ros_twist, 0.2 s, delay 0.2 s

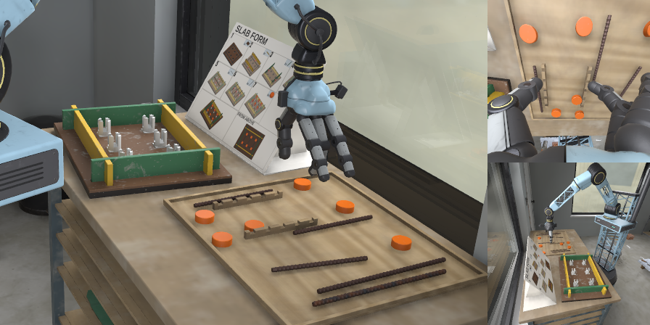R 750 -143 927, -3 -4 -100, -31 -95 4, 85, tips 0 -62 176, 30 125 157, 0 47 176, -30 124 157. Camera -492 -1059 1556, 70 60 -39, 67 -74 6

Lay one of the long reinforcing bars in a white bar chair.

twist: {linear: {x: -0.019, y: -0.227, z: -0.044}, angular: {x: -0.01, y: 0.03, z: 0.00}}
gripper: {position: 0.055}
thumb: {thumb_x: 0.000, thumb_y: 0.030, thumb_z: -0.012}
index: {index_x: 0.000, index_y: 0.000, index_z: 0.000}
middle: {middle_x: 0.000, middle_y: -0.033, middle_z: -0.010}
ring: {ring_x: 0.000, ring_y: 0.000, ring_z: 0.000}
